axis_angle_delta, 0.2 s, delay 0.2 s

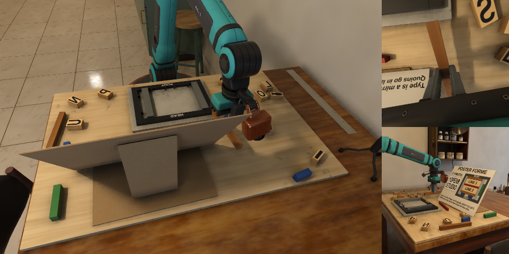R 686 299 74, 0 0 -100, -43 90 0, 17. Camera 1215 202 593, -70 -2 -71, -6 100 3

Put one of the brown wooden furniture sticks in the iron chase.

position: -4.4 -7.7 1.7; rotation: 0.03 0.00 1.00 38.3; gripper: 0.0
